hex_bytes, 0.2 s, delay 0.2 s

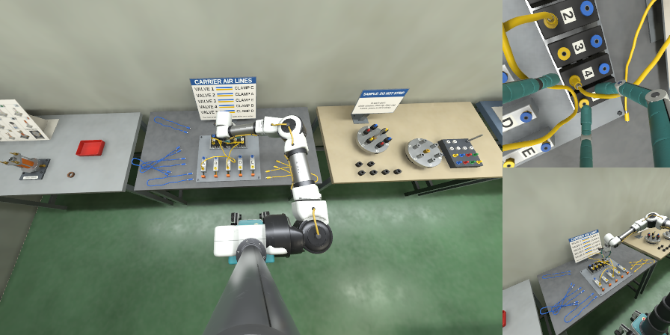R -116 1006 610, 8 97 25, 72 -23 65, 45, tips 0 -47 200, 17 10 199, -17 10 199. Base. Head -2 69. Camera 1145, 0 93 36, 100 0 0

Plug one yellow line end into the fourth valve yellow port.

8448776237F07F77FABE7800800800800800800800800800800800800800800
